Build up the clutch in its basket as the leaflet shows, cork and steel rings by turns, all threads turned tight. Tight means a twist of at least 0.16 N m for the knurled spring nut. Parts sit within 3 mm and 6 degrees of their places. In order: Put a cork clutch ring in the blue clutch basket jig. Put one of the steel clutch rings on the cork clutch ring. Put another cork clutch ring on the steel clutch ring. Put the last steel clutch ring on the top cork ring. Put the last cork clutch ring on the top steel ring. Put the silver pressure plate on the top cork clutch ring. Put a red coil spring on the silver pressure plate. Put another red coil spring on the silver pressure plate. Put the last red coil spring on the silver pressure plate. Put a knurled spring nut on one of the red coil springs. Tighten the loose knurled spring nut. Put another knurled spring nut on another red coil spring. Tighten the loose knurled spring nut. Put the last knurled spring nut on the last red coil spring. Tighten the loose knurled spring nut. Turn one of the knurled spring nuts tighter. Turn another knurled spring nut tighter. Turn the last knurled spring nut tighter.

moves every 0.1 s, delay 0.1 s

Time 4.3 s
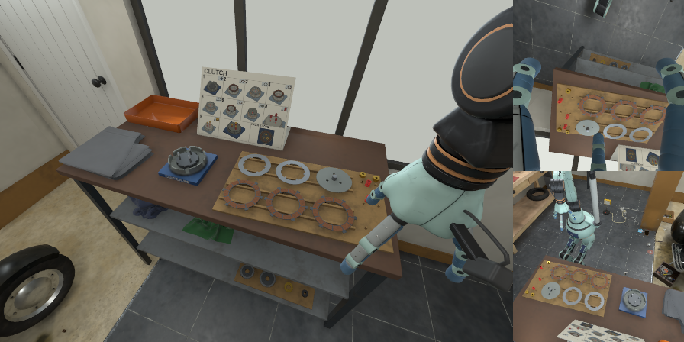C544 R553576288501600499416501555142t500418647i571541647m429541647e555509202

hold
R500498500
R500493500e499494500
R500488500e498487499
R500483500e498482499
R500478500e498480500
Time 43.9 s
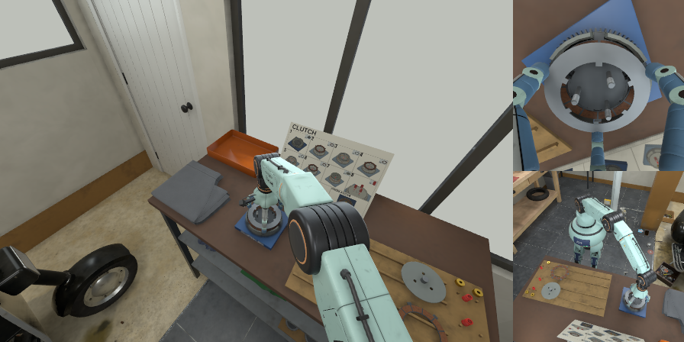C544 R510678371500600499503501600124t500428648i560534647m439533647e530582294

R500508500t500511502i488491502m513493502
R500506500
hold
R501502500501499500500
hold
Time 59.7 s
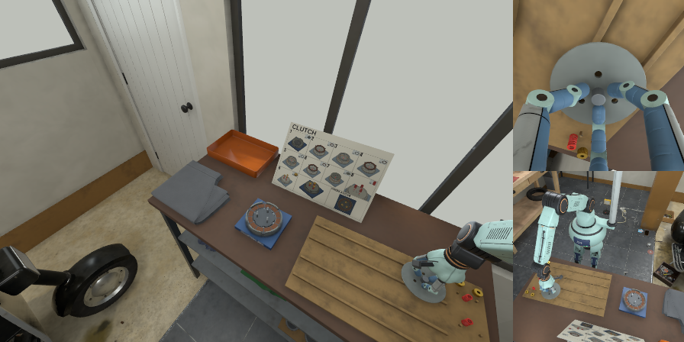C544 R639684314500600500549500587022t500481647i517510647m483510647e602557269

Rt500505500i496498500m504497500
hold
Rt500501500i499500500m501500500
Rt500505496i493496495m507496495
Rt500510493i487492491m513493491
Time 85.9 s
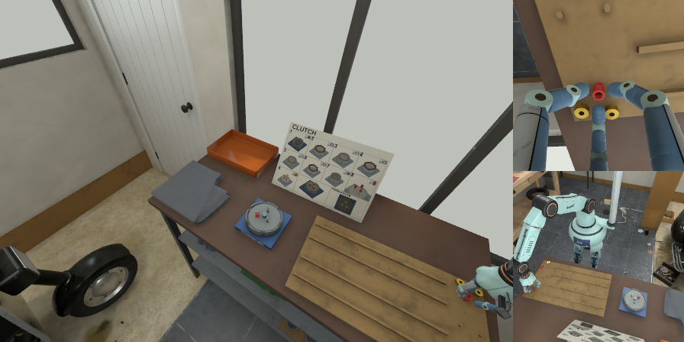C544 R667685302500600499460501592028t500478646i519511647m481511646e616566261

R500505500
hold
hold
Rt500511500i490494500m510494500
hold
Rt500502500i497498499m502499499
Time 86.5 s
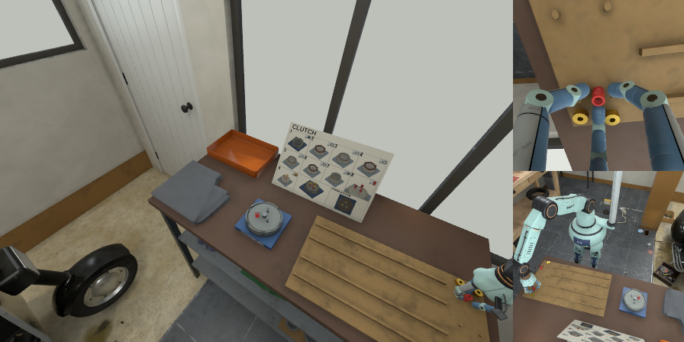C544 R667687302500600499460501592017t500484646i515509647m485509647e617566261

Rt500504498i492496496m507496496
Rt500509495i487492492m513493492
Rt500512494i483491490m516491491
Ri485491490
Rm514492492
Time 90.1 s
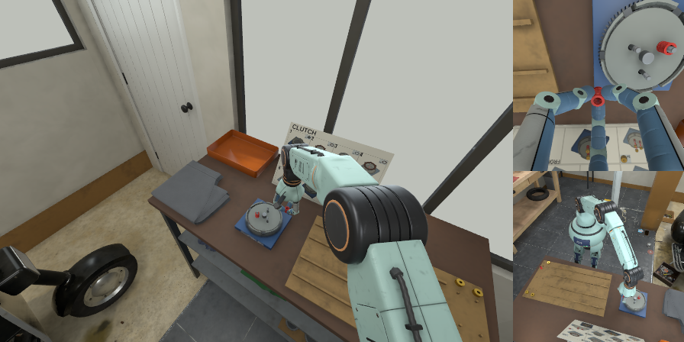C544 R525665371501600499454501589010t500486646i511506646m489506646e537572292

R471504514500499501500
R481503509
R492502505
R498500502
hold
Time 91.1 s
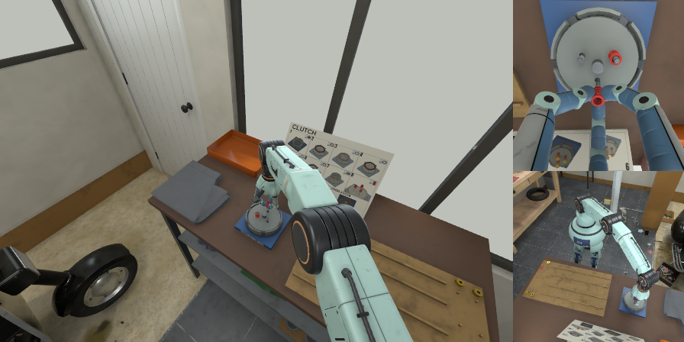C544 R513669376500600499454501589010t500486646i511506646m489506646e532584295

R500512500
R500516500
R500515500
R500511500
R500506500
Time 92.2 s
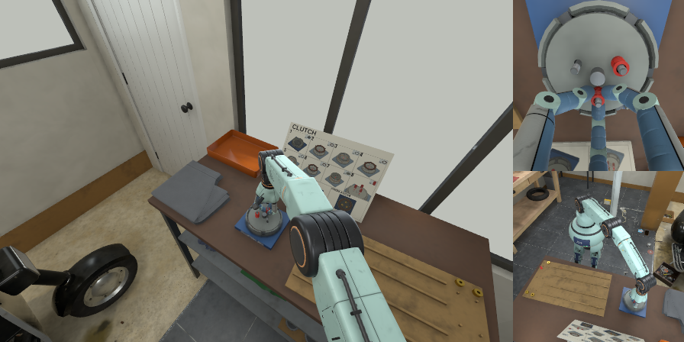C544 R513677376500600499454500589012t500485646i512506646m488507646e532589295

Rt500495500i504502500m496502500
hold
Rt500498500i504502500m497502500
Rt500499500i503502500m498502500
Ri502502500m498502500
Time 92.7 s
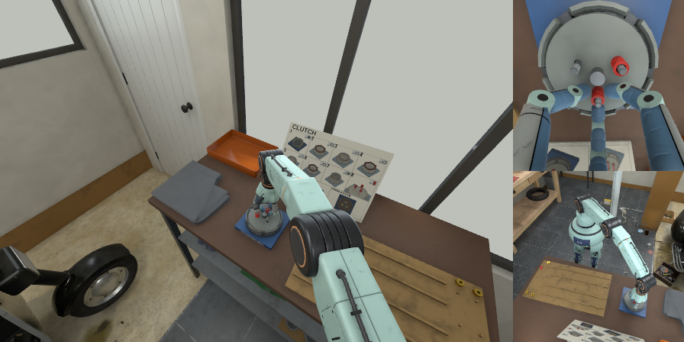C544 R513677376500600499454500589022t500480646i517509646m484509646e532589295

hold
Rm499501501
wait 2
R500493500
R501484500t500499501
R505475496
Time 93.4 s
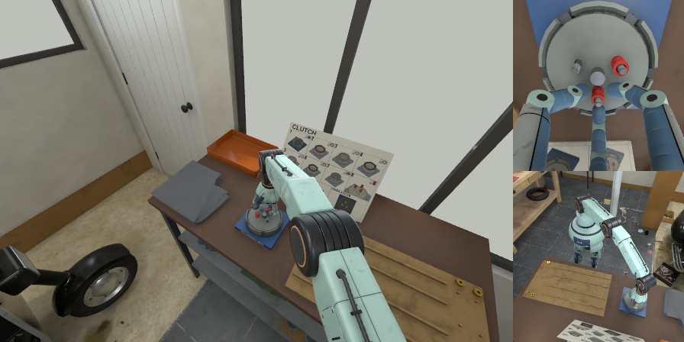C544 R513675376500600500454500589025t500480646i518510646m482511647e532587295

R513472490t500499500i501501500m499500500
R528482478t500499500
R541495466
R548500460
R548501459
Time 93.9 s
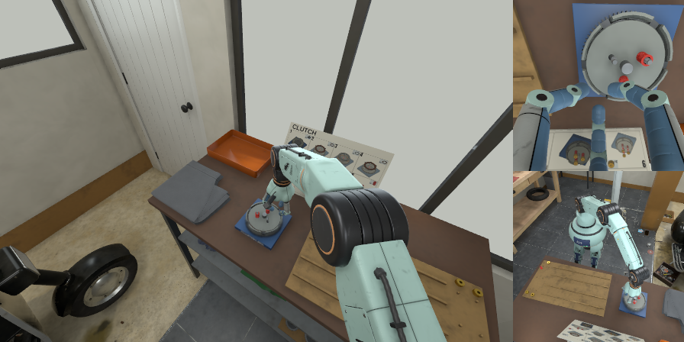C544 R528666365499600500453500589028t500478647i519511647m481511647e542560288

R549501459
R549501459499501499500
R549502459
R548502460
R548501460
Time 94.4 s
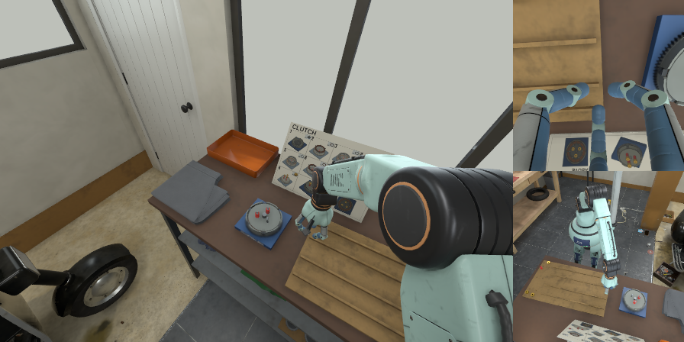C544 R555667342500600500454500589028t500478647i519511647m481511647e557544278

R548501461
R549502460
R549502460500500499500
R549501460
R549501459
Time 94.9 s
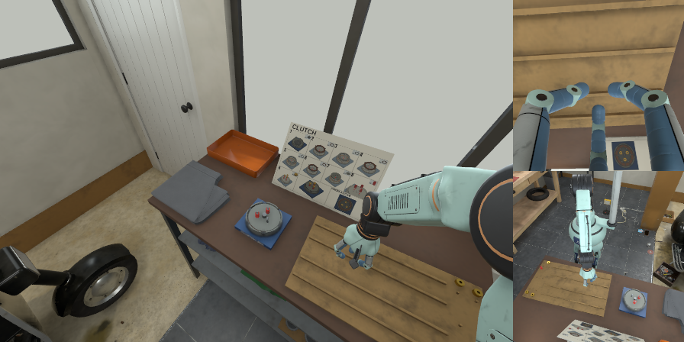C544 R582668320500600501454499589028t500478647i519511647m481511647e571536267

R548501460
R549502460
R549501460
R549501460
R549502460
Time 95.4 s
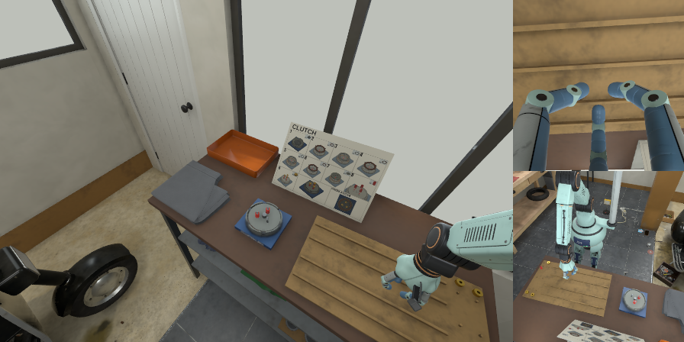C544 R609668298499600501454499589028t500478647i519511647m481511647e586533257

R549502460
R548502460
R548502460
R549506460
R546510463
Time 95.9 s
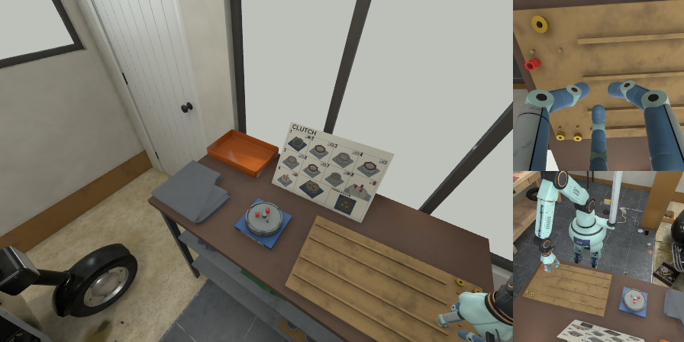C544 R636669276499600501454499589028t500478647i519511647m481511647e601534246

R539517468
R530521476
R519518486
R511514492
R505508496
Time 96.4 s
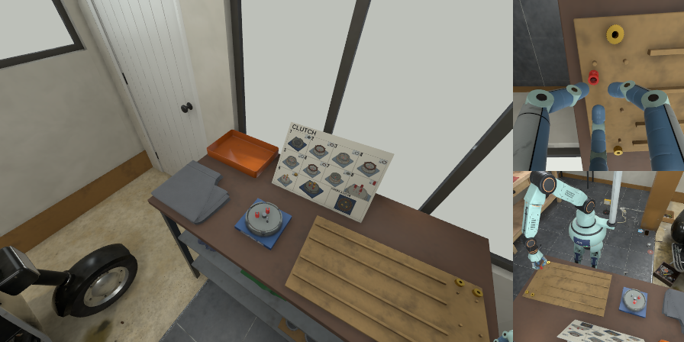C544 R653678263499600500454499589028t500478647i519511647m481511647e613543242

hold
hold
hold
R496503498
R494507495500500499500
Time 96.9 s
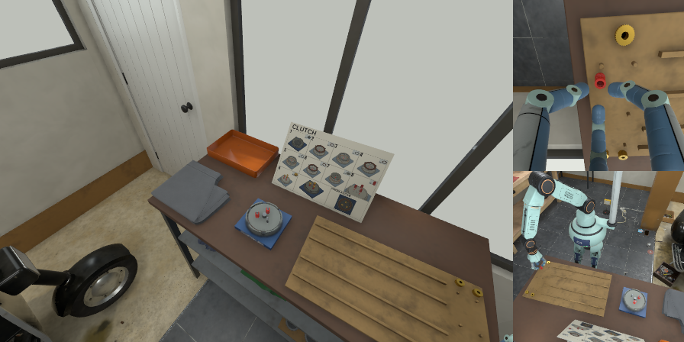C544 R654680262500600500454500589028t500478647i519511647m481511647e613543242

R496511496
R499514499
R500513500
R500509501
R500504500
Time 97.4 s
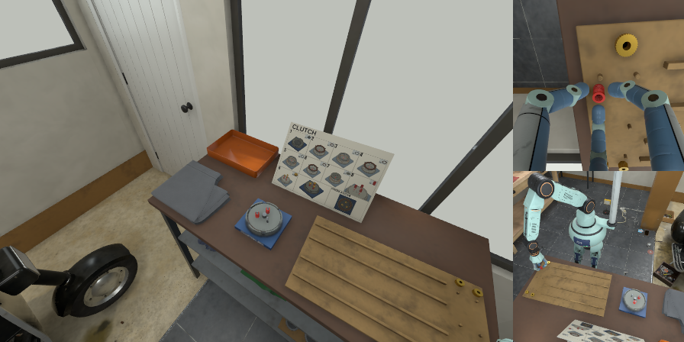C544 R652686261500600500454500589028t500478647i519511647m481511647e616547243

R500501500
hold
Rt500506500i495497500m506497500
Rt500504499i498499499m502499499
Rt500506498i493496497m508496497
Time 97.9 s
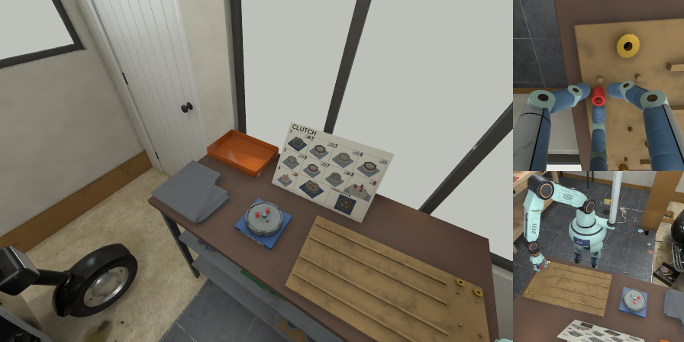C544 R652687261500600500454500589021t500482647i517510646m484509647e616547243

Rt500505500i496498500m505497500
Rt500503501i498499501m503498501
Rt500498501i501501502m498501501
Rt500503498i496497498m505497497
Rt500508495i490494494m511494493
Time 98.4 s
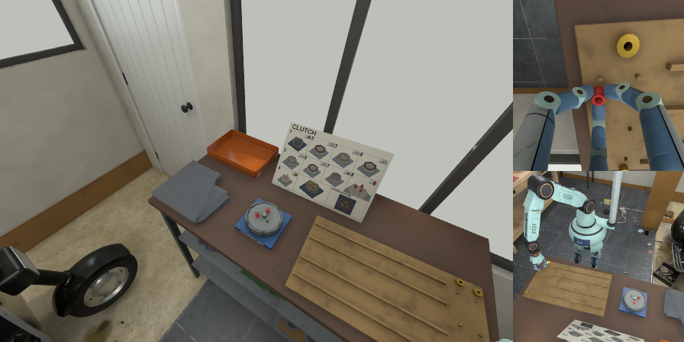C544 R652687261500600500454500589014t500485646i514508646m488507646e616547243

Rt500514493i484490490m516490490
Rt500513494i485492492m514491492
hold
Ri487492492
hold
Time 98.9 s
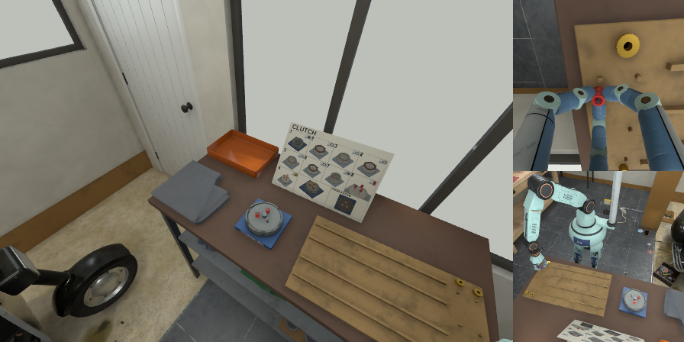C544 R652687261500600500454500589010t500486646i511507645m490507645e616547243

R500499500
R500493500
R499484500
R495472503
R488465509
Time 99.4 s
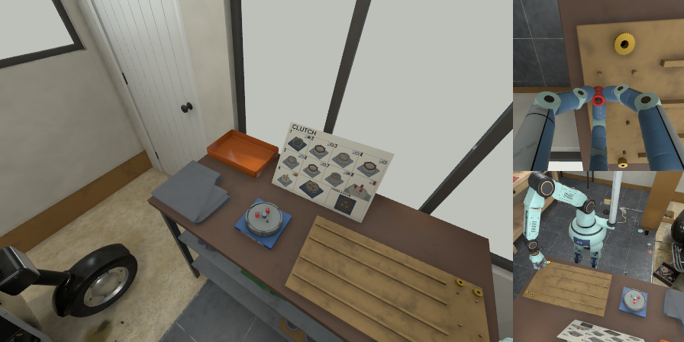C544 R651679261501600500454500589010t500486646i511507645m490507645e612542242

R473472521
R458482532
R450490538
R449493539
R450494539500500501500
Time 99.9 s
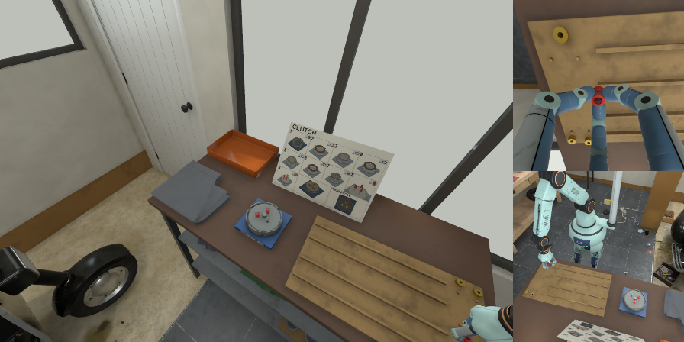C544 R629670278501600500454501589010t500486646i511507645m490507645e596532248

R449494539i488491493m513490492
R448494540
R447494540
R447495541
R448496540
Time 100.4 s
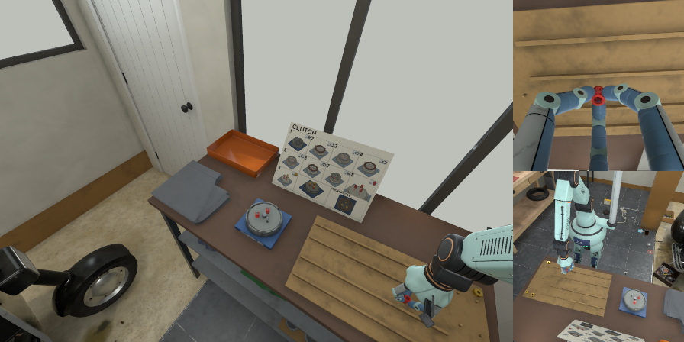C544 R600666299502600499454501589010t500486646i512507646m490506645e579530258

R449497540
R449497540
R447498540
R447498540500500502500
R448499539
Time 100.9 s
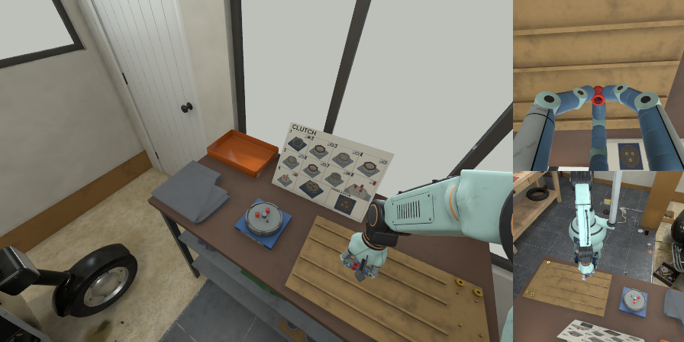C544 R572664321501600499454501589010t500486646i512507646m490506645e564534268

R448500540
R448500540i487492492m512489492
R447500540
R448501540
R448501539
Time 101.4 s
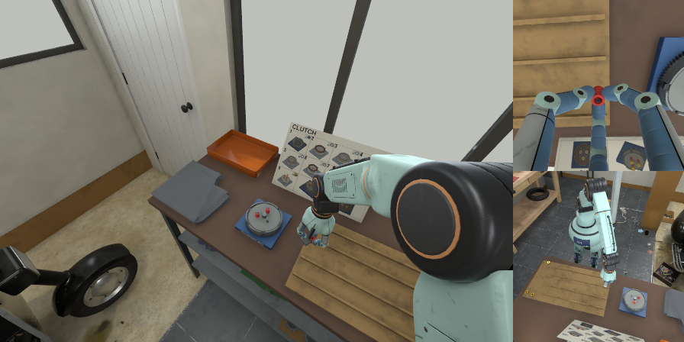C544 R543664342501600499454501589010t500486646i512507645m490506645e549544278

R448502539
R450502538
R455504534
R464504528
R475504519
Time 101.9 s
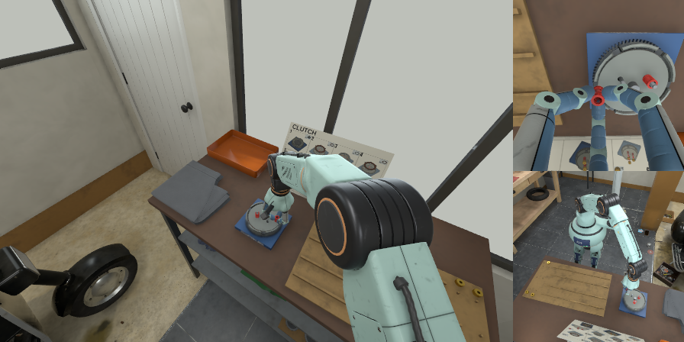C544 R518666361501600499454501589010t500486646i512507645m490506645e535562287

R484503512
R492501506
hold
Rt500513493i488491493
R501500500
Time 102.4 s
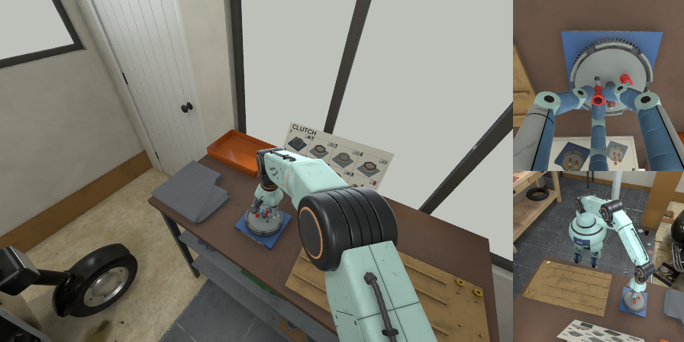C544 R513666365501600499454501589010t500486646i512507645m490506645e532566289

hold
hold
R500504500
R500508500
R500509500
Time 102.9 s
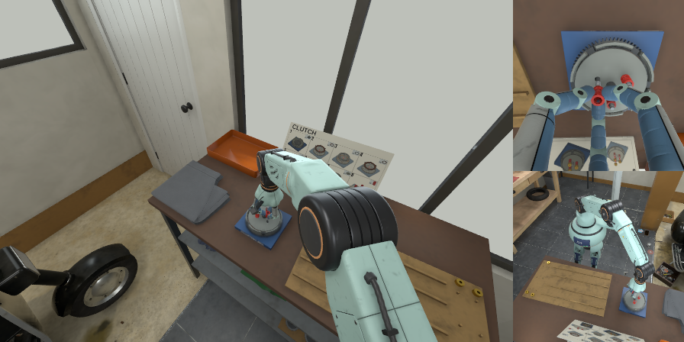C544 R513668365500600500454501589010t500486646i512507645m490506645e532567290

R501509500
R500513500
R500516500
R500515500
R500511500
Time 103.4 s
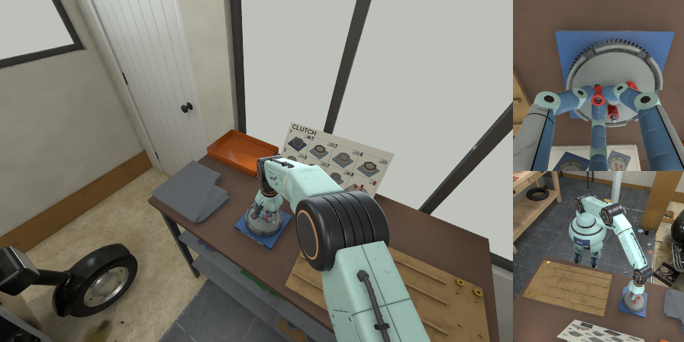C544 R513675365500600500454501589010t500486646i512507645m490506645e532571291

R500506500
hold
hold
R500500500t500510495i491493495m509492494
Rt500503498i497498498m503497498
Rt500499500i501501500m499500500
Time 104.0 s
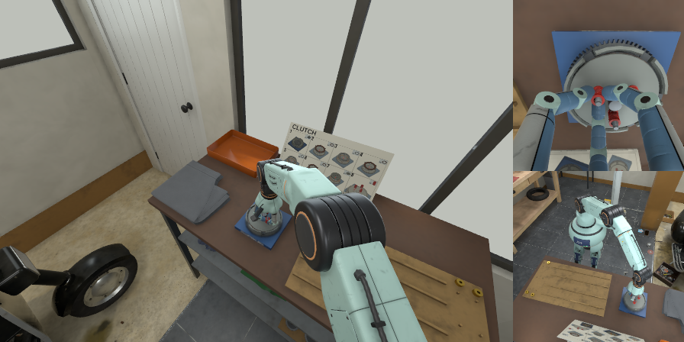C544 R513677365500600500454501589011t500485646i512507646m490506646e532572291

Rt500497500i503502500m497502500
Rt500496500i504502500m496502500
hold
Rt500498500m496502500
Rt500498500i502501500
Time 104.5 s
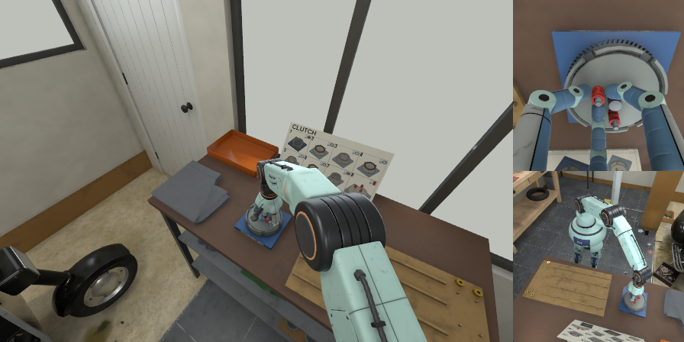C544 R513677365500600500454501589021t500481646i516509646m485508646e532572291

Ri502501501m497502501
hold
hold
R500493500
R501484500
R506475498500498500500
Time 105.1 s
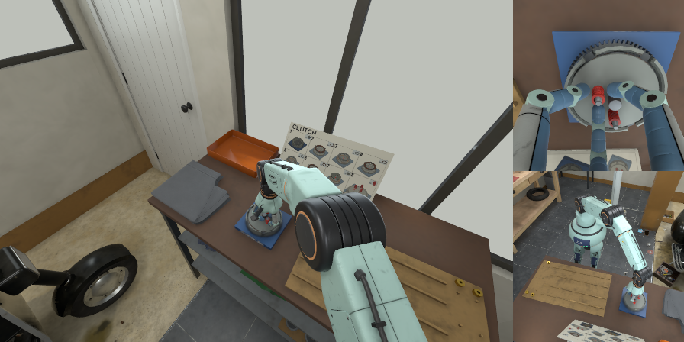C544 R513674365500600500454500589025t500479646i518510647m482510647e532570290

R514473494500496500500t500497501i502502500m497502500
R532482489500491500500
R550495484500486500500t500498500m498501500
R559500481500484500500
R558501480500483500500
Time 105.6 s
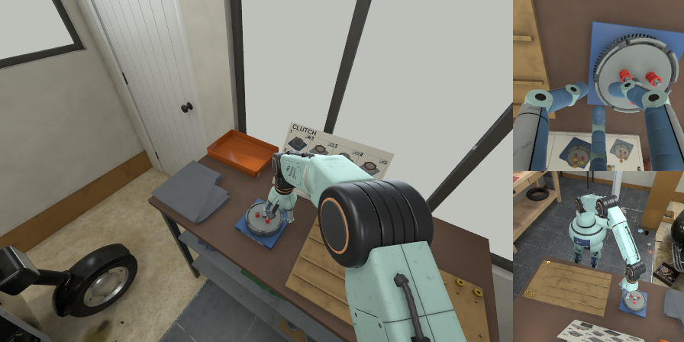C544 R530666359500600500440500580030t500477647i520512647m480512647e544556286

R558502480499483499500
R559502480499483499500
R559501481500483499500
R558501481500484499500
R558502480500484499500
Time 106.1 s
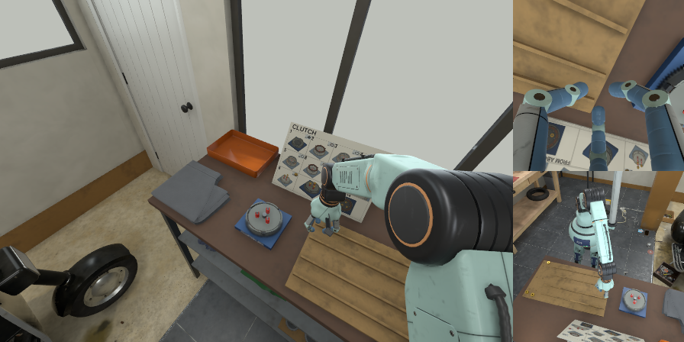C544 R563667348500600500417500556031t500477646i520512647m480512647e561548281

R559502480500483499500
R560501480499483499500
R558501480499483500500
R559502480500483500500
R559502480500483499500
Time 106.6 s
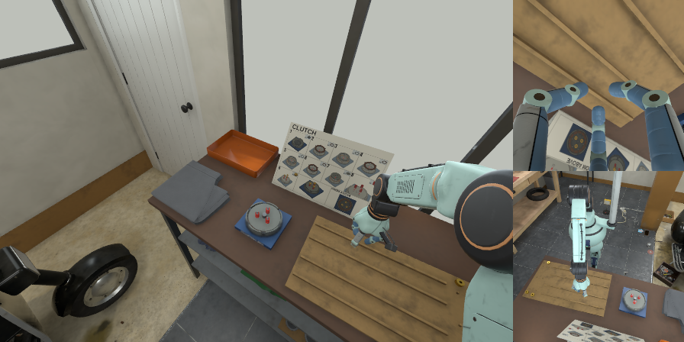C544 R596668337499600500404499527031t500477646i520512647m480512647e578547275

R559501480500483499500
R559501480500483499500
R559502480500483499500
R559502480500483499500
R559502480500483499500
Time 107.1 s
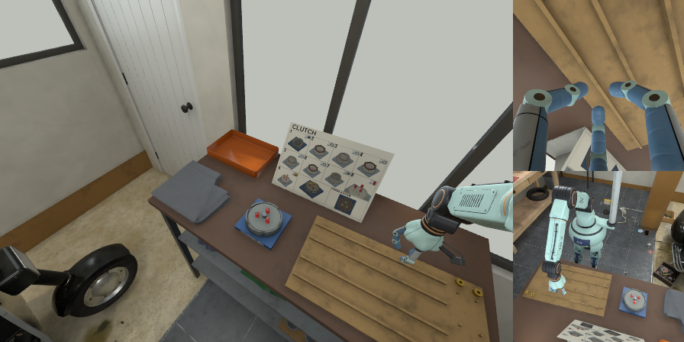C544 R629669326499600500400499494031t500477646i520512647m480512647e595551270

R558502480500484499500
R558507480500485499500
R554512481500486499500
R546518484500490499500
R533521489500495499500
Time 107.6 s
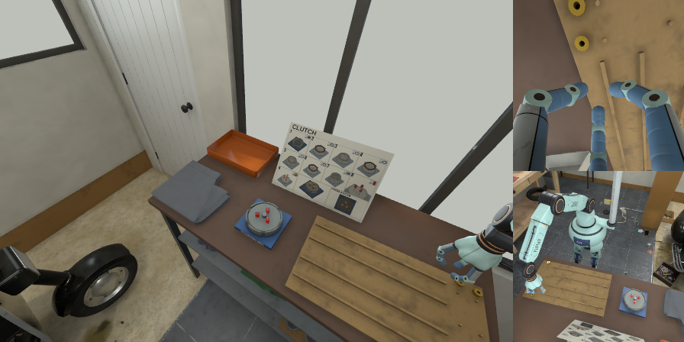C544 R660673316499600500406499466031t500477646i520512647m480512647e611563265

R521520493
R512515496
R505507498
hold
R500500500
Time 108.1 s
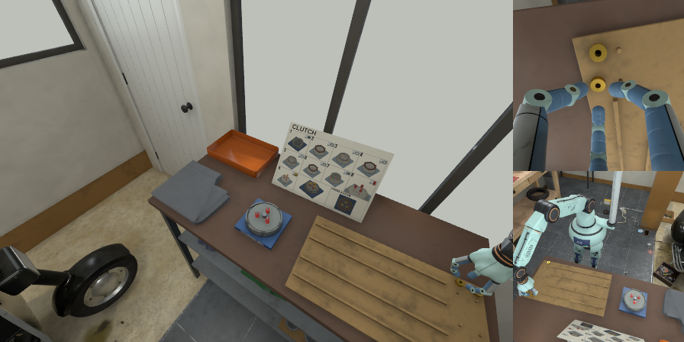C544 R669680313500600500407500464031t500477646i520512647m480512647e615570265

hold
R500501500
R500506500
R501512500
R501514500
R500514500
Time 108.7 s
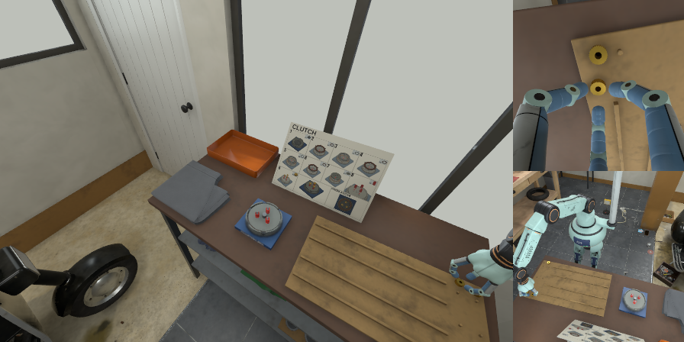C544 R669684313500600500407500464031t500477646i520512647m480512647e616573265

R500511500
R500508500
R500504500
hold
Rt500504500i496497500m504498500
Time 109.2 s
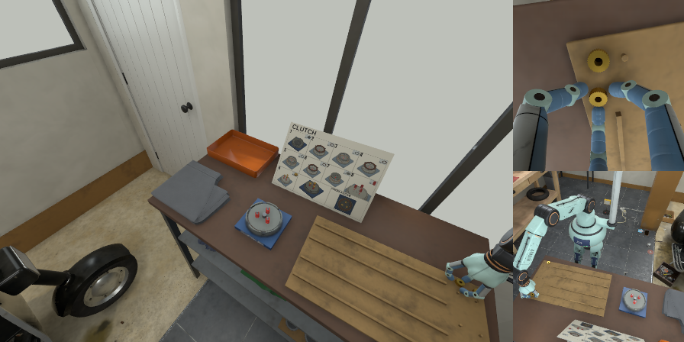C544 R669688313500600500407500464031t500477646i520512647m480512647e616575266

hold
Rt500504500i496497500m504497500
Rt500504500i495497500m505497500
Rt500504500
Rt500500499i499499499m501499499
